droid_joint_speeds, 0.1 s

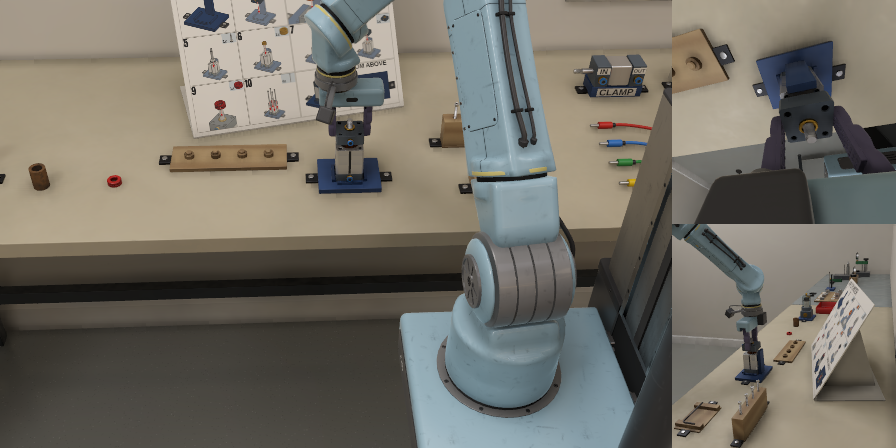R joints 83 34 24 106 -33 51 28, 260 -452 109, 0 0 -100, -100 1 0, 46. Torso joints 533. Camera 323 706 901, -4 -75 -66, -100 5 1

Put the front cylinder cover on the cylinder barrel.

[0.07, 0.01, 0.04, 0.06, 0.07, -0.15, 0.00, 0.49, 0.000]
